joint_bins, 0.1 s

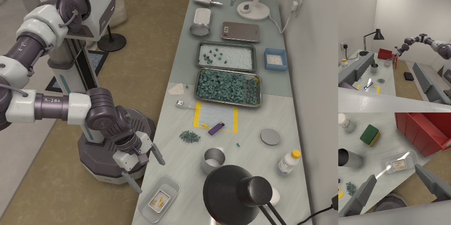R joints 19 96 -39 122 -53 -28 -40, 397 -515 159, 42 -21 -88, -45 -89 0, 104. L joints 74 44 -58 94 -39 48 -108, 526 33 458, -14 -99 -7, -99 13 5, 104. Torso joints 737. Camera 522 -817 898, -12 60 -79, 98 18 -1

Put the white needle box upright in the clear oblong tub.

done
